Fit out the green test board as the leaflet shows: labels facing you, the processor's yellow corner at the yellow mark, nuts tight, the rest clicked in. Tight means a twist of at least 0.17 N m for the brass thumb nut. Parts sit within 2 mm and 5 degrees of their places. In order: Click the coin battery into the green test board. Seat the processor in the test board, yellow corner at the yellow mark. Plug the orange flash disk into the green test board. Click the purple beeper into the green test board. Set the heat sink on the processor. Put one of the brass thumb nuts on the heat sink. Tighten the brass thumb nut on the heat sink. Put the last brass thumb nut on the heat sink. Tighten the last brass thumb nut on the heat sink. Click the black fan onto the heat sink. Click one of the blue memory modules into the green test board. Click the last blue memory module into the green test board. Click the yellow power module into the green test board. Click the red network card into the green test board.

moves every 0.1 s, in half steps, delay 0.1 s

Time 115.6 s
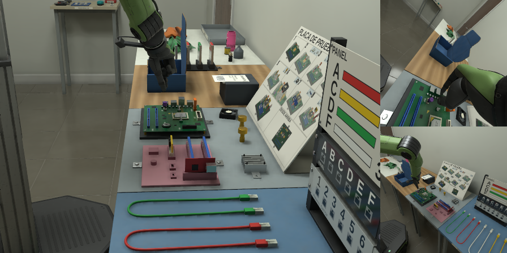C523 R481593551518598498515500599005t515532625i516561626m506543574r490540566e452488487

hold
hold
R500504500
R500518500e500516500
R500532500e502532502
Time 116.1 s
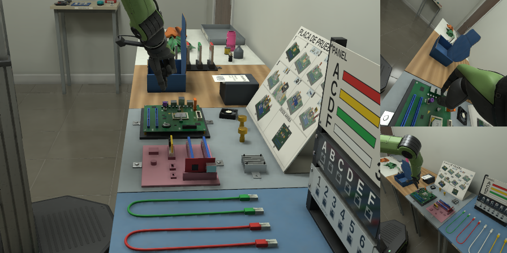C523 R481594551518598498515500599005t515532625i516561626m506543574r490540566e452489487

R500540500e502538502
R502532502e502532502
R502516502
hold
hold
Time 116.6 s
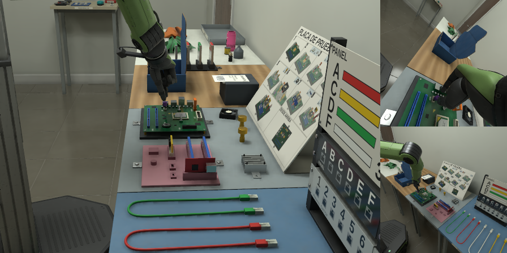C523 R481601551518598498515500599005t515532625i516561626m506543574r490540566e452495487

hold
hold
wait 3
R498502498t500506500i500495500
R497504496
Rt500506500i500494500
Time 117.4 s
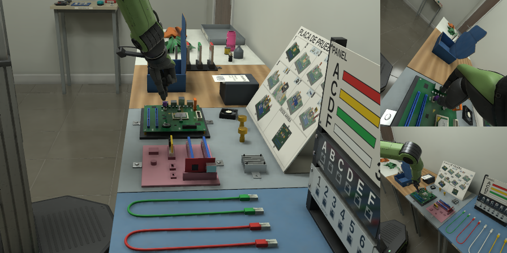C523 R481601550518598498515500599002t515535625i516559626m506543574r490540566e452496487

Rt500506500i501494500
Rt500505500i501494500
Rt500503499i501496499
Rt500508497i501491497m500500499r500500499
Rm500500497r500500497
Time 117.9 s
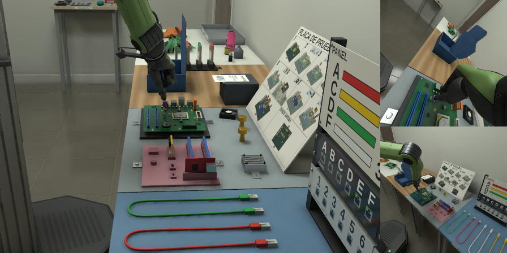C523 R481601550518598498515500599000t515540625i517551626m506543574r490540566e452496487

Rt500505499i500499500
hold
Rt500504499i500501500m500500501r500500501
Rt501507498i501496499m500500501r500500501
Rm500500499r500500499
Rt501505498i501497499
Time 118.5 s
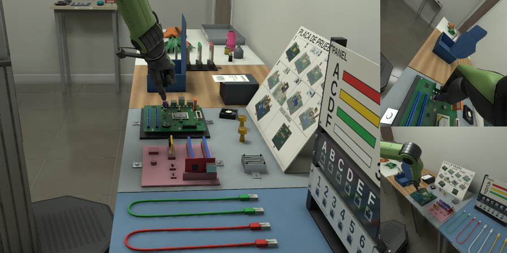C523 R481601550518598498515500599000t515540625i517551626m507543571r490540563e452496487

Rt501506498i501496499
Rm500500499
R500502500t500505498i500498499
R500510500t500506498i500497499e502508502
R500518500m500500499r500501499e502518502
R500520502t500504499i500499500m499500500r500501500e502520502
R500512502m500500501r500500501
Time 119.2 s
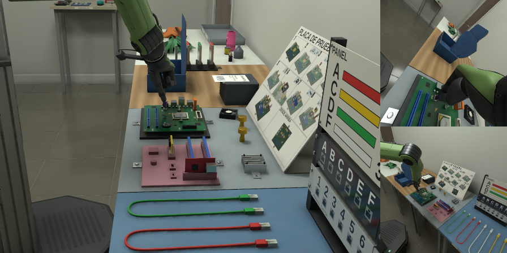C523 R480603550518598498515500599000t514540624i517551625m507543570r490541562e452498487

Rt501510497i501493497m500500501r500500501
Rt501512496i501492497m500500499r500500499
Rt502514496i502490496m500500497r500500497
Rt502515496i502488496
R502502498t502516495i502487495m500500497r500500497
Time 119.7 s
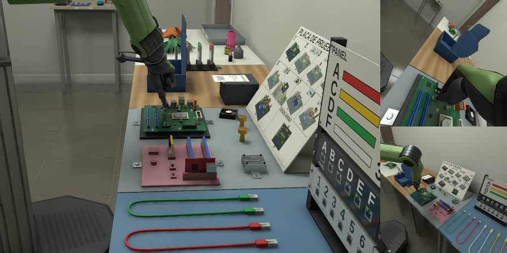C523 R480604551518598498515500599000t514541625i518551625m506543568r490541561e452499487

R500492498t502516495i501486494m500500497e500488500
R500474498t502513496i500489496r500501498e500472500
R500460498m500501498e500458500
R498456498e500456500
R498466498t503510497i502491497m500501500e500466500
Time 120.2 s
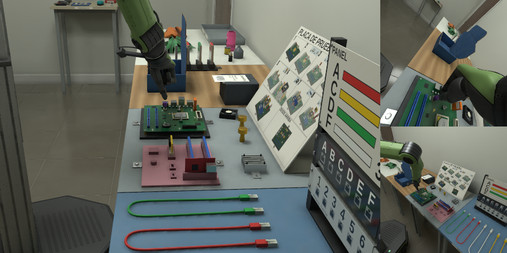C523 R481598550518598497515500599000t513542625i517551625m506544565r490542558e452492487

R500482500t502507498i501494498m500500502r500500502
Rm500499504r500499503
Rm500499504r500499503
Rt502505498i500497499m500500503r500499503
Rt501503499i500499500m500500503r500500503
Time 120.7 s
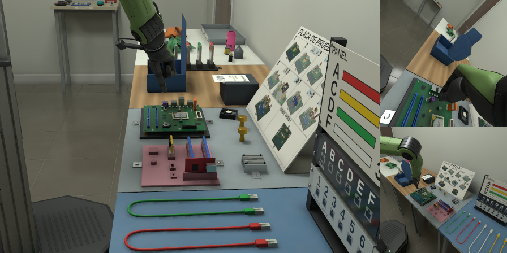C523 R481595550518598498515500599000t513541625i517551625m506543568r490541561e452490487

Rt502503499m500500503r500500503
Rt502504498i501498499m500500503
Rt502505498i501496499m500500501
Rt501506498i501495498m500500499r500500499
Ri501496498
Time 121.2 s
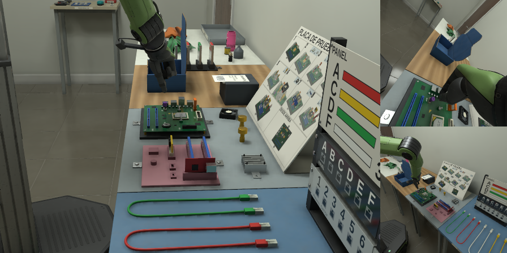C523 R481595550518598498515500599000t514541624i517552626m506544572r490541564e452490487

Rt501498501i500506502m500499504
Rt501480503i499525504m499502523
Rt498458501i504542501m499523546r500500501
Rt501452498i505541498m500557548r500499503
Rm501555531
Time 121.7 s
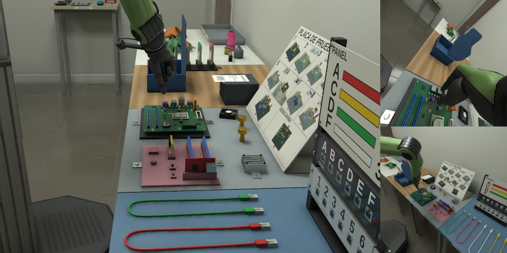C523 R481595550518598498515500599036t513515627i518580629m505552606r490541563e452490487

Rt502481496i504514497
Rt500492498i503512497m501517500
Rm500509499
Rt500499500
hold
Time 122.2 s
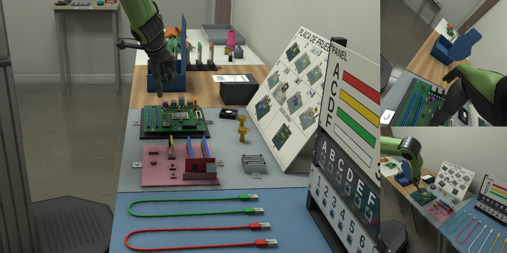C523 R481595550518598498515500599096t515487623i524603625m506605625r490540566e452490487

R503500496500502502500t500505501i500495500m500494500
R518504482499510504500t500512501i500488500m500487500
R536510465497520506500t500512501i500489500m500487500
R553514447497528508500t500513500m500487500
R564512433499534510500t500510500i500493499m500495500
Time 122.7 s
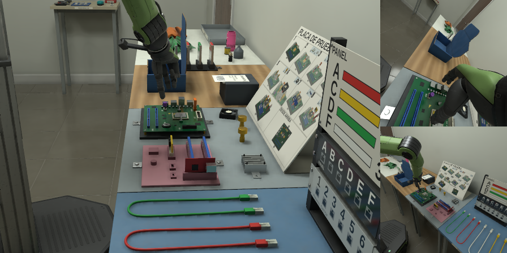C523 R485596545514599495525501597079t515499624i524592626m506594625r490540566e453489487

R567508427499538510500t500506500i500495500m500495500
R567502425499538508500t500504500i500495500m500496500
R564498423499538508500t500505500i500499500m500497500
R564492423499538508500t500510500i500497500m500496500r500501498
R562488423501538506500t500503500m500499500r500501500
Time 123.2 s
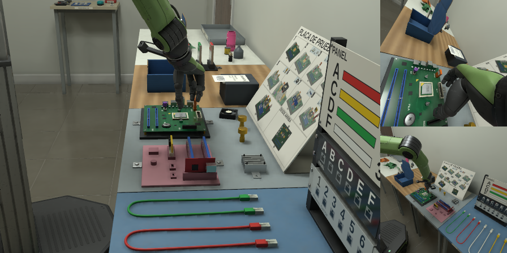C523 R502597526503600492554505584062t515509624i524586625m506586625r490540566e454488488

R562484423501538504500t500497500i500499500r500500501
R560480421503538504500
R558474420503538504500t500496500
R554470420504540503500
R552466422504540501500
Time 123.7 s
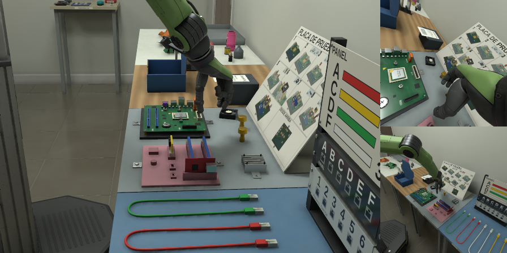C523 R517592506496600495579506561062t515508624i524585625m506585625r490540566e455487489

R550462423504538499500
R548456423506538499500
R546452423506538499500
R544448424508538499500
R541444426508538497500
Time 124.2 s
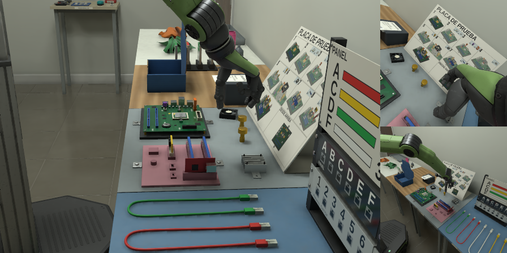C523 R530581486495600502595504531062t515508624i524585625m506585625r490540566e456486490

R537444429508536497500
R529450442505530495500
R521462457506522497500
R509480479
R503492494500504500500
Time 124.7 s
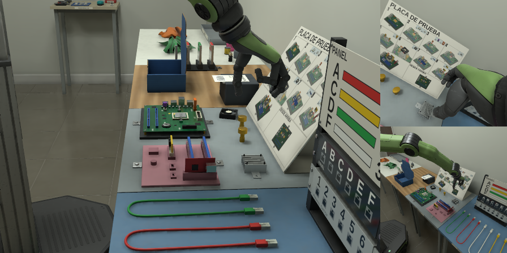C523 R537569471499600509600500505062t515508624i524585625m506585625r490540566e456486490

hold
hold
hold
hold
R500500500
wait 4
R500502502
R500512502e498512498
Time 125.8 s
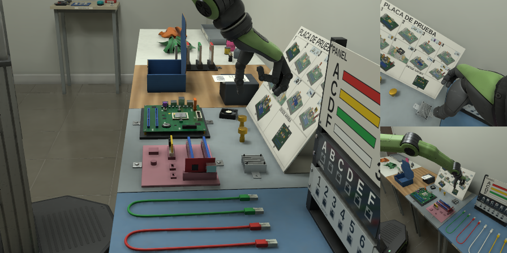C523 R537569471499600509600500505062t515508624i524585625m506585625r490540566e457486490

R500526500e498528498
R500540498e498542498
R502550498e498546498
R500558500e498548498
R500556500e498548498
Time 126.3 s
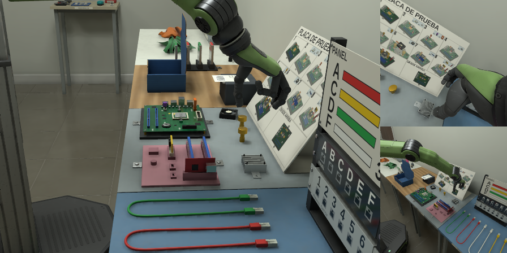C523 R537580471500600508600500504062t515508624i524585625m506585625r490540566e456496490

R502552500e498548498
R502548500e500546500
R502548500e500546500
R502550500e500546498
R502550500e498548498
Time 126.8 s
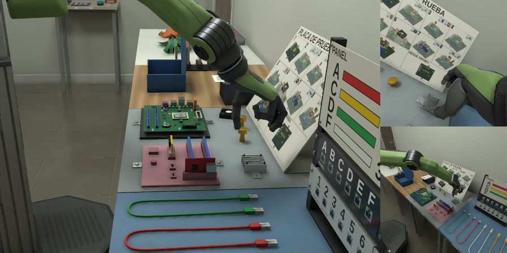C523 R537593471500600508600500504062t515508624i524585625m506585625r490540566e456508490

R502550500e498546498
R504546497e500546500
R504546497e500546500
R502540500e500546500
R502530500e500538500
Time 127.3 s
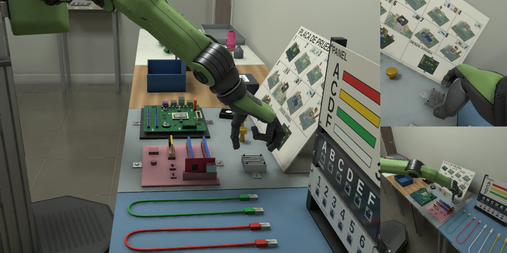C523 R537605471500600509600500504062t515508624i524585625m506585625r490540566e456521490

R502514500
hold
hold
hold
hold
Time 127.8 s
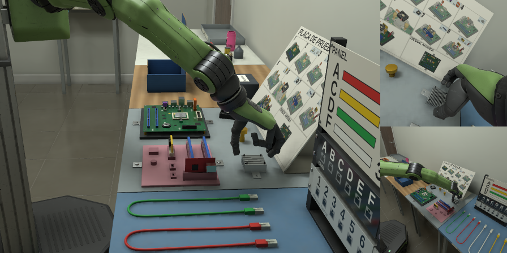C523 R537606471499600509600500505062t515508624i524585625m506585625r490540566e457523490

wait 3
R501500504
R503498504
R503498504
hold
hold
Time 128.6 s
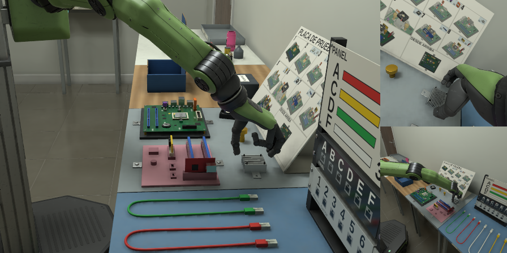C523 R538606471499600509600500505062t515508624i524585625m506585625r490540566e457523491

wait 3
R500502500
R500504500e498508498
R500508500e498510498
R500508500e500510500
R500508500e500508500
R500508502e500510500
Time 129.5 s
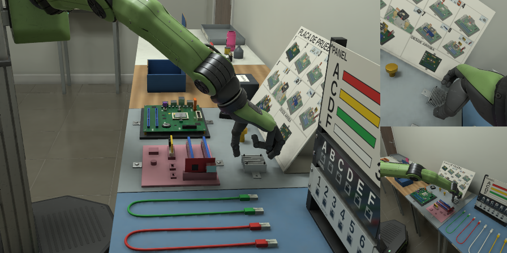C523 R538608471499600509600500505062t515508624i524585625m506585625r490540566e457525491

R500510502e500510500
R500510500e498510498
R500510500e498510498
R500508500e498510498
R500508500e500508500
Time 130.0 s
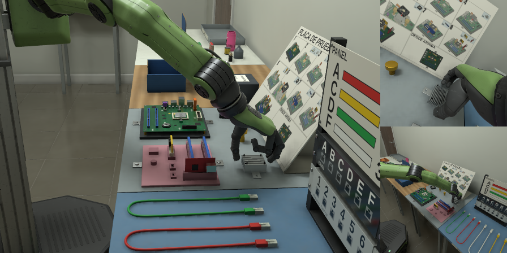C523 R538610471500600509600500505062t515508624i524585625m506585625r490540566e457527491

R500506500e500508500
R500506500e498506498
R500504502
hold
hold
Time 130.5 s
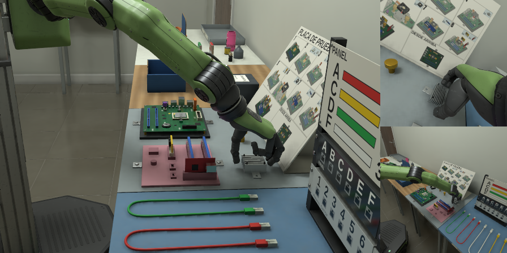C523 R538612471499600509600500505062t515508624i524585625m506585625r490540566e457529491

hold
Rt500505500i500495500m500495500
hold
Rt500505500i500495500m500495500
Rt500505500i500495500m500495500
Rt500504500i500495500m500495500
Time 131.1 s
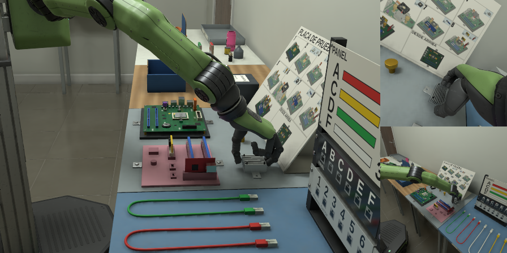C523 R538612472499600509600500505052t515513624i524580625m506580625r490540566e457529491

Rt500504500i500495500m500495500
Rt500501500i500499500m500499500
Rt501510499i500497500m500497499r500500498
Rt501518497i499493499m500494498r500500497
Rt501521496i499491498m500491497
R500500500t501521496i499488498m500489498r500500497
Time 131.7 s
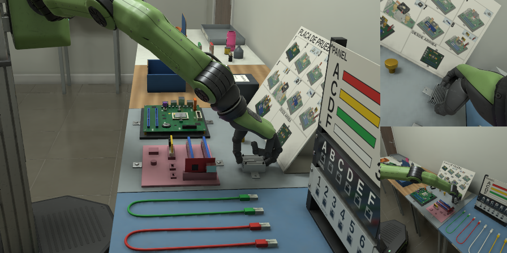C523 R538612472499600509600500505045t515517624i524577625m506577625r490540564e457529491

Rr500500497
hold
Rr500500497
hold
R500498500r500501497
R500490500e498492498
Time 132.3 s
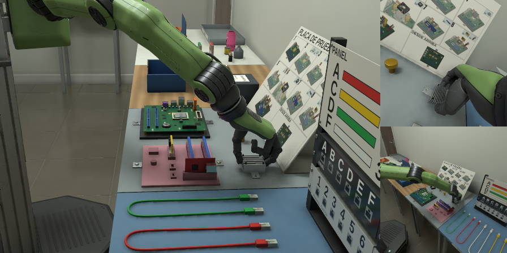C523 R538612471500600509600500505045t515517624i524576625m506576625r490540559e457529491

R500476500e498478498
R498462502r500501498e498464498
R498450502e498454498
R498442502e500452500
R500440500r500501499e500452500
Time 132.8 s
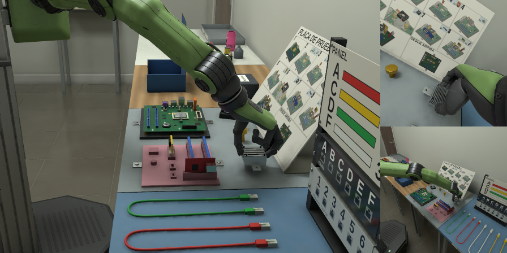C523 R538604471500600509600500505045t515517624i524576625m506576625r490542556e457519491

R498444500e500452500
R498450500e500454500
R496448503498500498500e500454500
R496450503e500454498
R498450502e500454500
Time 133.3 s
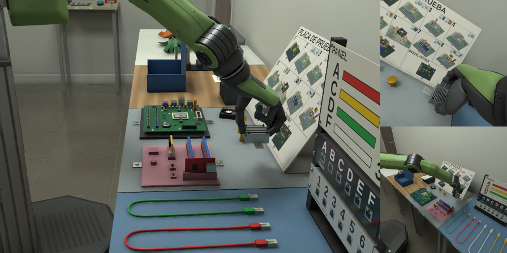C523 R538590471499600510600500506045t515517624i524576625m506576625r490543556e457507491

R498450502e500454500
R498450502e500454500
R496448503e500454500
R496450501e500454500
R496452501e500454500
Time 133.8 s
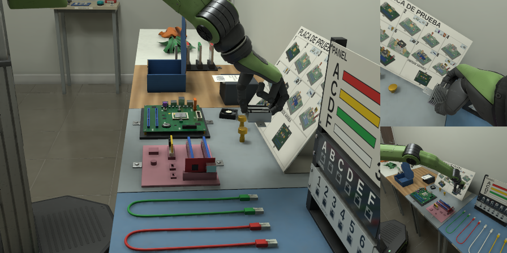C523 R538578471500600510600500506045t515517624i524576625m506576625r490543556e457494491

R498462502e500456500
R498474502e500468500
hold
hold
hold
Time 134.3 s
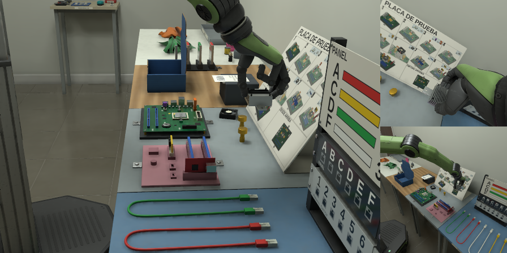C523 R538571472500600509600500505045t515517624i524576625m506576625r490543556e457488490

hold
hold
R494516519
R491536538
R483554557500500502500
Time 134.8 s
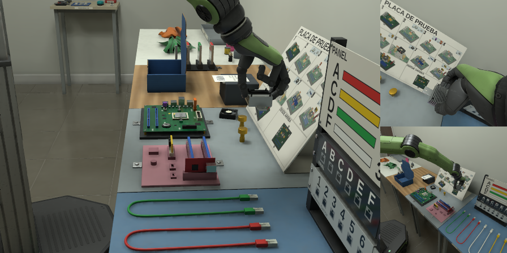C523 R537573474500600509600500505045t515517624i524576625m506576625r490543556e456488490

R475560570
R468562579500498502500
R462556582
R458550582502498502500
R454544583
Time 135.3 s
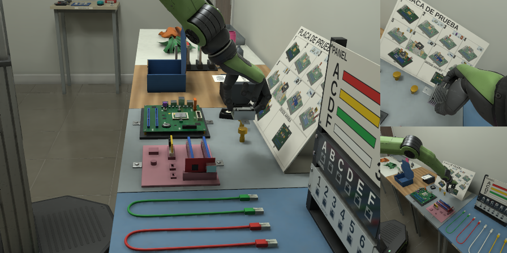C523 R530589492498600509600501506045t515517624i524576625m506576625r490543556e455489489

R451538583t503521496m500489497
R445534584500500502500
R441526585
R436520583502498502500
R434514581502498502500
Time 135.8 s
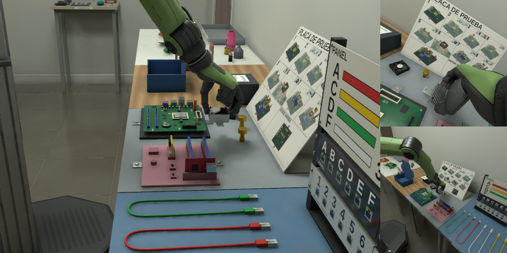C523 R516597514497600509600502506045t516516624i524576625m507576625r490543556e454490488

R432508580
R430502578500498502500
R429496574
R437492561502498502500
R451490545t500521496m499490497
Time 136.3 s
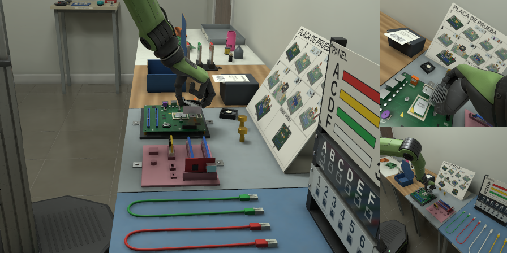C523 R498598533496599510600503508045t516516624i524576625m507576625r490543556e452491487

R473494524
R491498509500500502500
hold
hold
hold
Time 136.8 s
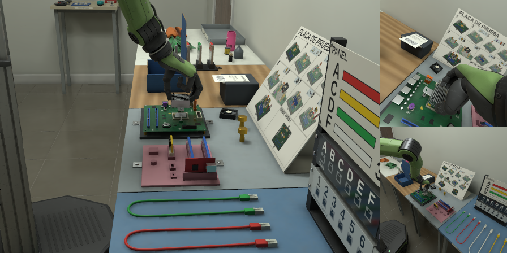C523 R494597537495599511600504508045t515516624i524576625m506576625r490543556e453491487

R498508500e500508500
R500518500e500518500
R500522500e500524500
R502514502e500514500
R500504502
